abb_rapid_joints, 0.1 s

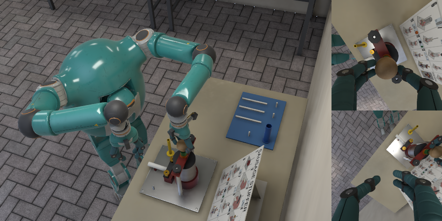R joints 130 57 -86 78 120 -103 -24, 489 -153 401, -1 0 -100, 26 96 0, 27, tips 0 -22 145, 12 22 147, -12 21 147. L joints 112 42 -74 81 -77 98 65, 503 57 273, 0 3 -100, 100 1 0, 44, tips 0 31 145, 12 -31 147, -12 -30 146. Torso joints 466. Base. Camera 1176 -390 1463, -55 32 -77, 60 79 -10
T_ROB_R: MoveAbsJ [129.5,57.0,-86.2,78.0,120.0,-102.8,-24.3], vmax, fine, tool0;
T_ROB_R: g_MoveTo 26.9;
T_ROB_R: Set_thumb [0.0,-22.4,145.3];
T_ROB_R: Set_index [11.5,21.7,146.9];
T_ROB_R: Set_middle [-11.5,21.5,147.0];
T_ROB_L: MoveAbsJ [111.9,41.8,-73.9,80.9,-76.7,97.9,64.6], vmax, fine, tool0;
T_ROB_L: g_MoveTo 44.1;
T_ROB_L: Set_thumb [0.0,30.9,145.4];
T_ROB_L: Set_index [11.5,-30.7,146.7];
T_ROB_L: Set_middle [-11.5,-29.9,146.4];
Set_torso [466.2];
Set_base [0.0,0.0,0.0];

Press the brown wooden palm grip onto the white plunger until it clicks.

T_ROB_R: MoveAbsJ [129.4,57.0,-86.2,78.0,119.9,-102.7,-24.2], vmax, fine, tool0;
T_ROB_R: g_MoveTo 27.3;
T_ROB_R: Set_thumb [0.0,-22.7,145.4];
T_ROB_R: Set_index [11.5,21.4,147.0];
T_ROB_R: Set_middle [-11.5,22.1,147.3];
T_ROB_L: MoveAbsJ [114.0,42.1,-72.8,79.1,-75.1,100.1,64.1], vmax, fine, tool0;
T_ROB_L: g_MoveTo 50.8;
T_ROB_L: Set_thumb [0.0,34.9,145.4];
T_ROB_L: Set_index [11.5,-34.0,146.7];
T_ROB_L: Set_middle [-11.5,-33.1,146.4];
Set_base [0.1,0.0,0.0];
